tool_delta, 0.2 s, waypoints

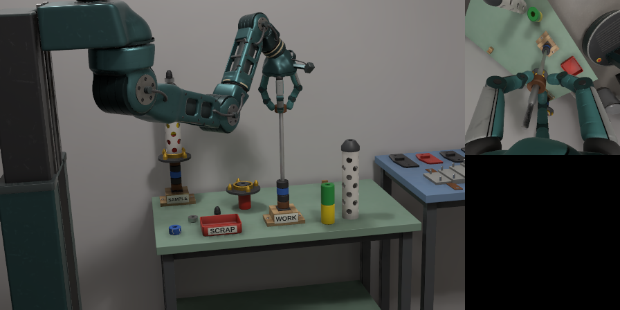R 115 383 1895, 1 99 13, -90 7 -43, 30, tips 0 -26 152, 15 9 149, -22 13 152. Base. Camera 721, -1 26 96, 100 4 0

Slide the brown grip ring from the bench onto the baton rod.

R506504545521463500486t500506498i500501500m508498498 B500500500
